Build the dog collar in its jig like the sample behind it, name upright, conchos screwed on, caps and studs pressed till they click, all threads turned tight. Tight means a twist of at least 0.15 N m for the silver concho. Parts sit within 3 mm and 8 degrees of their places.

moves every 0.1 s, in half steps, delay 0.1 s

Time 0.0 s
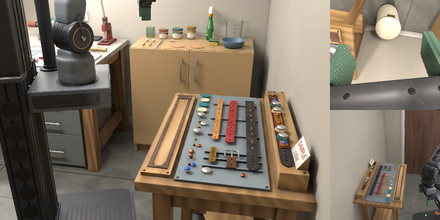C524 R477561631500600500485500599094e423488570

hold
B502500496
B507500485
B513500468
R504500499 B519499453
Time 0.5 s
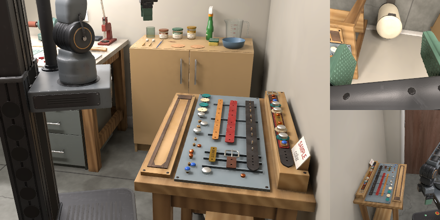C524 R480561629501600500488500599094e424488570

R504500497 B524499442
B528498435
B530498431
B530498430
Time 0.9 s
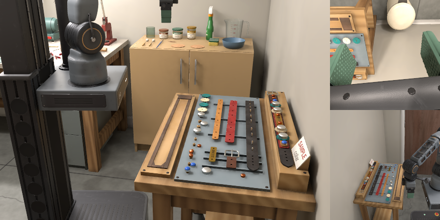C524 R503561613500600500506500600094e436488566

B529498433
B526498438
B523499448
B518499460
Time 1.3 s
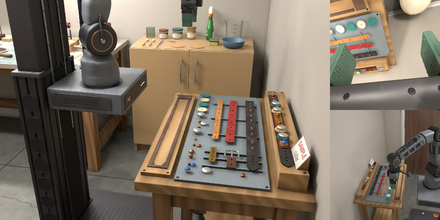C524 R524561592500600500526500597094e449488560

B511499475
R496500503 B505500488
hold
hold
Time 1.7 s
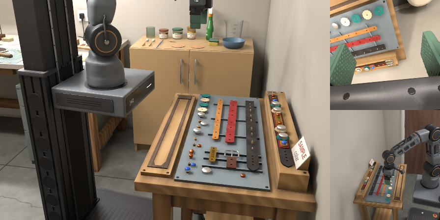C524 R530561585500600500532500595094e454488556

hold
hold
R507506483500490500460
R517514465500476500460
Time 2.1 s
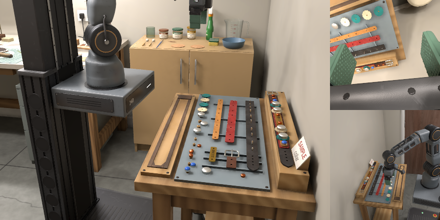C524 R530562585500600500531500595094e454488556

R524524446500466500460
R528530435500460500500
R533534424500458500460
R538538417500456500461
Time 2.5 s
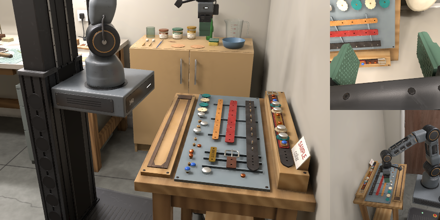C524 R536567572500600500505500600079e457488555

R540540415500456500500
R539542413500456498500
R539544413498456498500
R538546415498456500500
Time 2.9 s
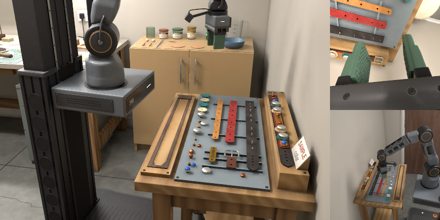C524 R544576554500600501473499596044e466490553

R538548417500456500500
R538550417500458498500
R536552420498458498500
R536554420498456498500
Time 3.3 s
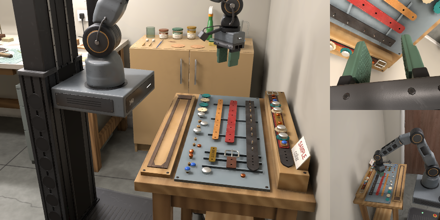C524 R553587536500600501443499582044e478495547

R536556422500456500500
R535560426500456500500
R533564428500456498500
R532568432500456498500
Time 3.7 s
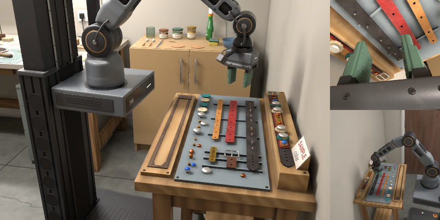C524 R559598521499600501422499562044e490504539

R527570441498458498500
R523568450498458498500
R517556463500462500500
R512542476500468500500
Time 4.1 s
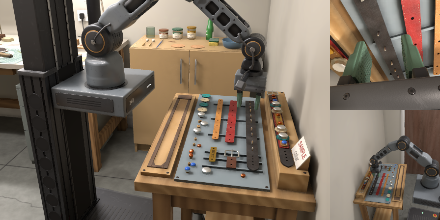C524 R566614506500600500405500531044e500515531

R506524489498482498500
hold
R500500500500500500500
hold
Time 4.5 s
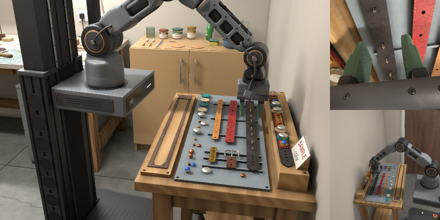C524 R567619504500600500402500520044e503519529

hold
R506522499
R510546497
R508548497
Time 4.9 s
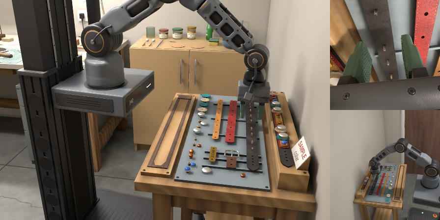C524 R568622504500600500402500520044e504521529

R502534500
R500518500
R500510500
hold
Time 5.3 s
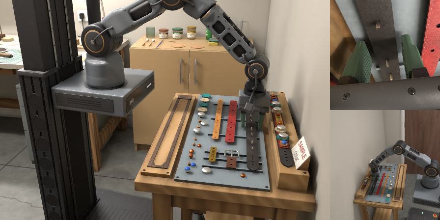C524 R569628504500600500402500520044e507526528

hold
R500500500500502500476
hold
hold
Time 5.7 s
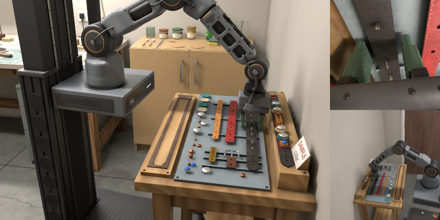C524 R568629504500600500402500521044e507526528

hold
hold
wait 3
R500490500
R494480501
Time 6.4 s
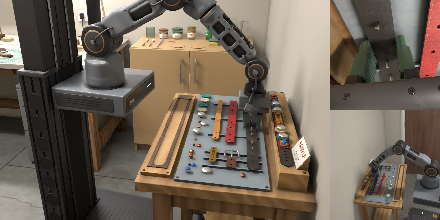C524 R568629504500600500402500521031e507526528

R468476505
R441478509
R419484512
R409494512
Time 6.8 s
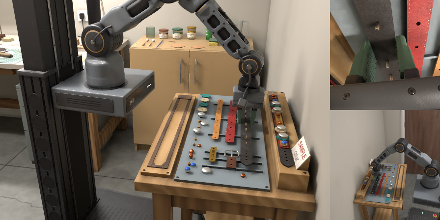C524 R562625505500600500402500521031e502519529

R403498513
R401500515
R401500515
R401500515
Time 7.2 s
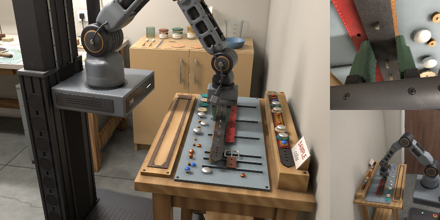C524 R541624508500600500402500521031e492508530

R403498515
R403498515
R409500512
R419504512
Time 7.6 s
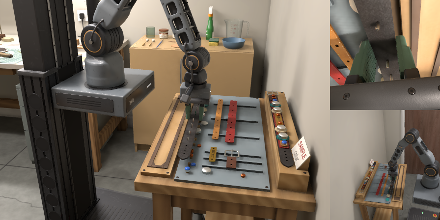C524 R520624511500600500402500521031e482501531

R443514509
R464522505
R482518503
hold
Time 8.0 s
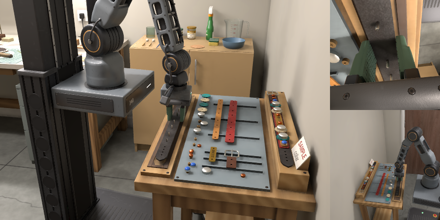C524 R506627513500600500402500521031e478499530

hold
hold
R504502497497500492500
R505504493496500486500
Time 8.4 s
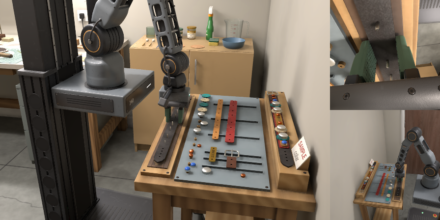C524 R506628513500600500402500521031e479499530

R503504493496500488500
R502504498
R501502504
R501500506
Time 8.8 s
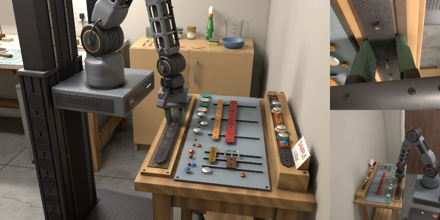C524 R506629512507600498402507521031e479499529

R501500506
R501500506500500500510
R501500504500500500507
hold
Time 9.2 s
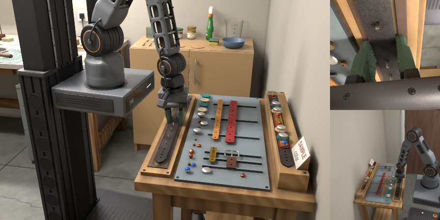C524 R507629513507600498402507521031e479499529

R500500502
R500500500500500502500
R498500498503500508500
R496502499506500513500
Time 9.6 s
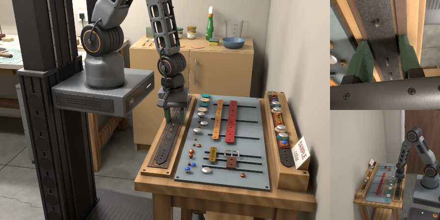C524 R507629513506600498402507521038e479499530

R494502499503500510500
R494500501
R492500501
R494500501
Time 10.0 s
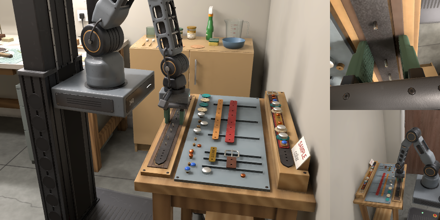C524 R506629513500600500402500521038e480500529

hold
hold
R504500499
R508498499
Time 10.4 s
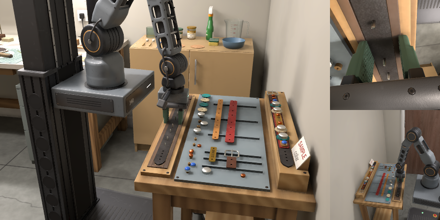C524 R505629513500600500402500521038e479500529

hold
hold
hold
R500486500
R504470499
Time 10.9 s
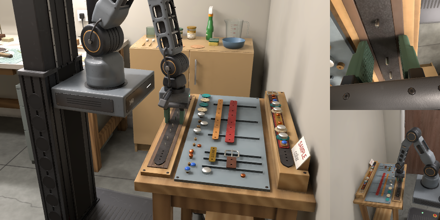C524 R506629513500600500402500521038e480500529

R525462502
R551466504
R574480507
R588494507
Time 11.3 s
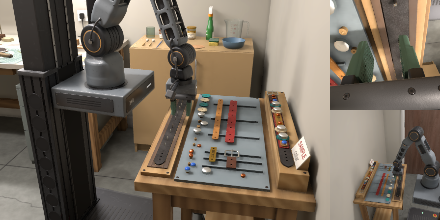C524 R513621514500600500402500521038e476497533

R592500508500502500500
R595500510
R595500510
R592502508
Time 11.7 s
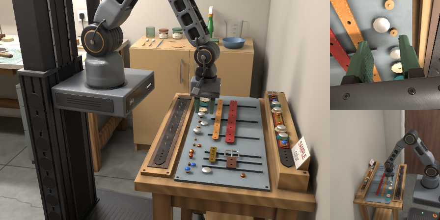C524 R534621516500600500402500521038e486502534

R586502507
R578502506
R559510505
R539516504
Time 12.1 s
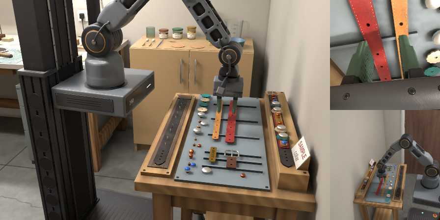C524 R552621518500600500402500521038e495509535

R518512501
hold
R500500500500502500500
hold
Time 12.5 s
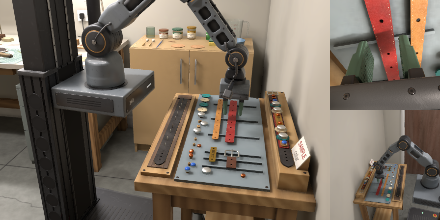C524 R555623518500600500402500521038e499513535

hold
R500514500
R500526500
R500526500
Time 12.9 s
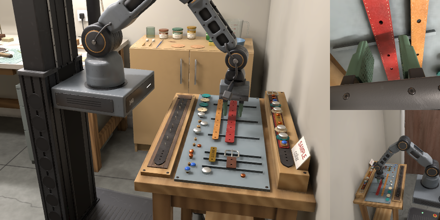C524 R555625518500600500403500522038e499513535

R498520500
R500512500
R500506500
hold
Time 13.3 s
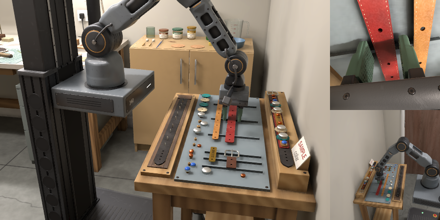C524 R555629518500600500403500522038e501516534

R500500500500500498477
R500500500
hold
hold
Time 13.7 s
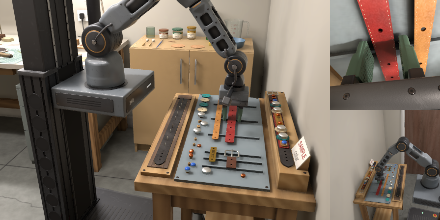C524 R555629518501600500403501522037e501516534

hold
hold
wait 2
R500490500
R496478499
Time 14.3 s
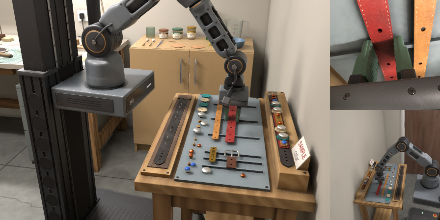C524 R555629518501600500403501522026e501516534

R475466498
R452462493
R429474489
R413492487
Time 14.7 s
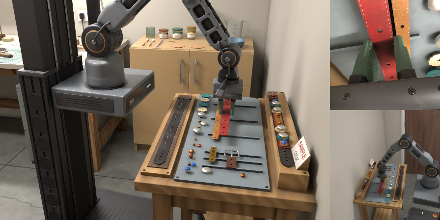C524 R548622517501600500403501522026e496510535

R405500486500498502500
R405500486
R405500486
R405500486
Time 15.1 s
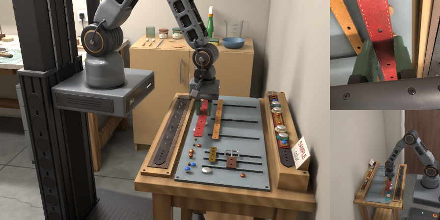C524 R528622514501600500402501521026e486502533

R409500488
R419502488500498502500
R440510491
R461516494
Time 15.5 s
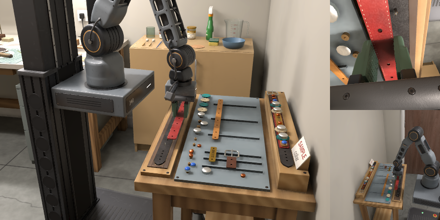C524 R509622511500600500402500521026e477497532

R481512497
R494504499
hold
hold
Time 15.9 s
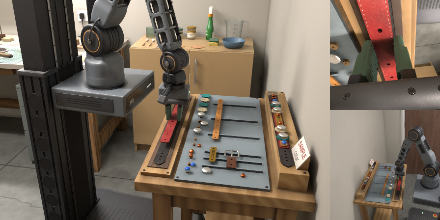C524 R505624510500600500402500520026e476497530

hold
R500502500
R500506500
R500510500
R500510500
R500510502
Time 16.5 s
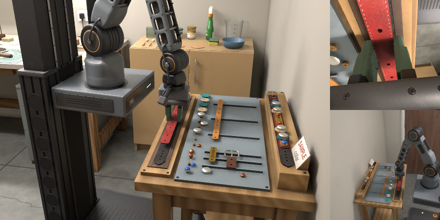C524 R505626510500600500402500520026e477498529

R500510500
R500512500
R500512500
R500508500
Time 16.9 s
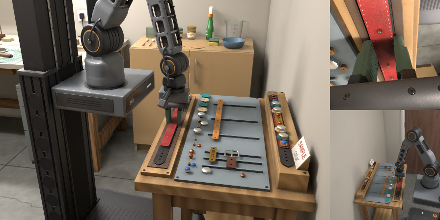C524 R505628511500600500402500520026e479500528

hold
hold
R500500500500500500513
hold
hold
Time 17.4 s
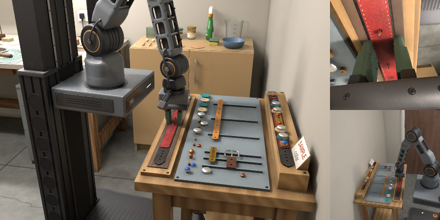C524 R505629511500600500402500521026e480500528

hold
hold
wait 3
R500484500
R504466501500500500492
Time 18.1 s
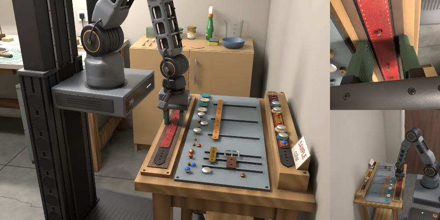C524 R505629511500600500402500521039e480500528

R526460508
R551466514
R574480521
R585494525
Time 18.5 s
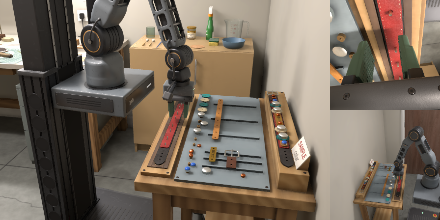C524 R509622512500600500402500521037e476497533

R591500526
R591502526
R587502525
R580504522
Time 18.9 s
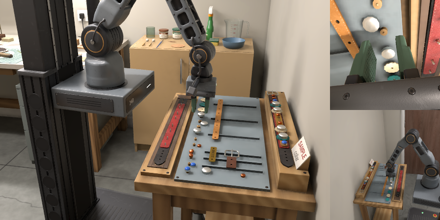C524 R530621518500600500402500520031e485501536

R559510517
R538516512
R519510505
R506504501
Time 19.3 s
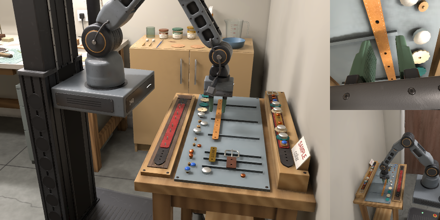C524 R543622522499600500402500521031e493507537

hold
hold
R498514500
R498526498500500498500
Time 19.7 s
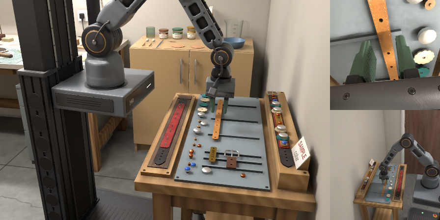C524 R544623522500600500402500521031e494507537

R500526498
R500520500
R500512500
R500506500
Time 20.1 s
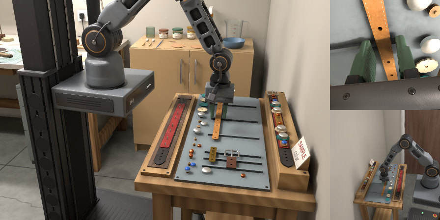C524 R544628522501600500402501521031e496510536

hold
hold
R500500500500500500478
hold
hold
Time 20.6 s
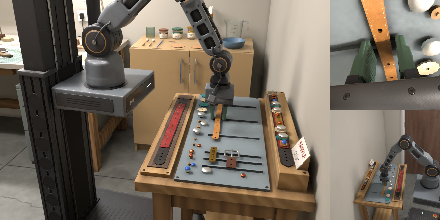C524 R544629522501600500402501520031e497510536

hold
hold
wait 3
R500490500
R496478499
